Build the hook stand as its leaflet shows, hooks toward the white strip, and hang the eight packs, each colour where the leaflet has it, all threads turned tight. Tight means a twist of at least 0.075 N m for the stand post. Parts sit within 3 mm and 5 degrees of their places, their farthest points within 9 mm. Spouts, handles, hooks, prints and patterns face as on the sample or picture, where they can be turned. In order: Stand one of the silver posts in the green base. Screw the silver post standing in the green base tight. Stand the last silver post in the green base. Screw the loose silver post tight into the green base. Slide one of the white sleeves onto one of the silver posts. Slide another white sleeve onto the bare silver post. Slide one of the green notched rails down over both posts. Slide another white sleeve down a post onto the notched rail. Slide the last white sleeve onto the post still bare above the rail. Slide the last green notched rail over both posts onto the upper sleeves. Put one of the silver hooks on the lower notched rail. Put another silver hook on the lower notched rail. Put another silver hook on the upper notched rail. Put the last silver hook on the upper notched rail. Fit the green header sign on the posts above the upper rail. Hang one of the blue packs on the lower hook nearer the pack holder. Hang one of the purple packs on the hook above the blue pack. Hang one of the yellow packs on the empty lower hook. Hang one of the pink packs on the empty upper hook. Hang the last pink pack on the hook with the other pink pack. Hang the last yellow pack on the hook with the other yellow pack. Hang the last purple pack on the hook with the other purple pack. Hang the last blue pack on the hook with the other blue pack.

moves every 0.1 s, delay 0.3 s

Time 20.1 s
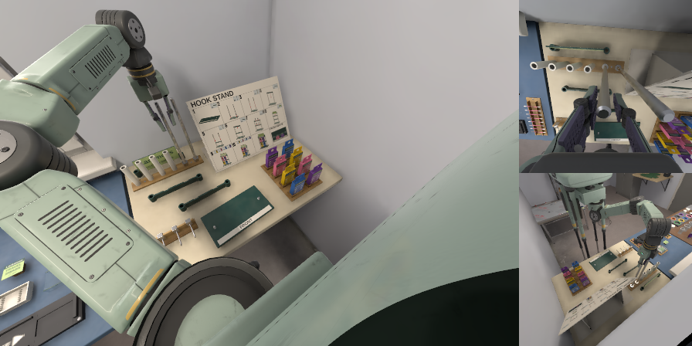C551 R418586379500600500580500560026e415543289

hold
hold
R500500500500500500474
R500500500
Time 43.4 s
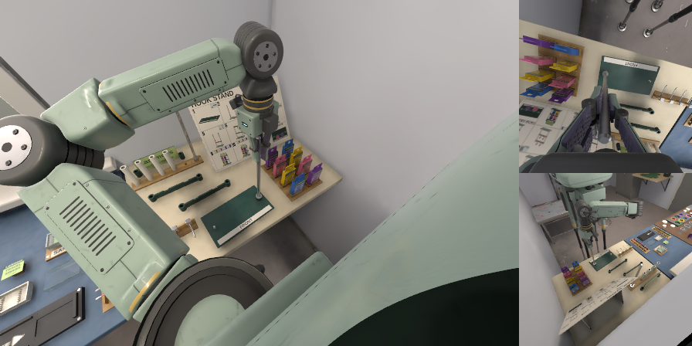C551 R497585337500600500425500433009e419546297

R500500500500554500500e500500500
R500500500500553500500e501497499
R500500500500553500500e500500500
R500500500500554500500e500498499
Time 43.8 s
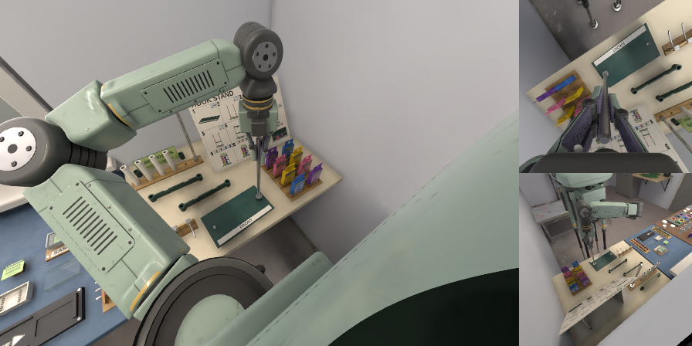C551 R497585337500600500400500506009e419547298

R500499500500553500500e501500501
R500499500500553500500e501499500
R501499500500553500500e501498500
R500499500500553500500e500501501
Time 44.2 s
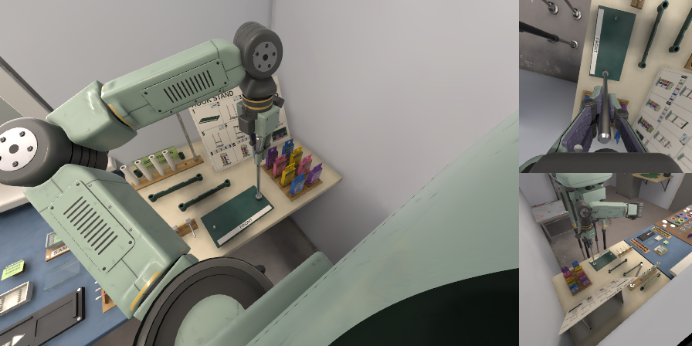C551 R497585338500600500433500574009e419547297

R500500500500553500500e500498499
R500500500500553500500e500500500
R500500500500554500500e500499500
R500500500500553500500e500498499
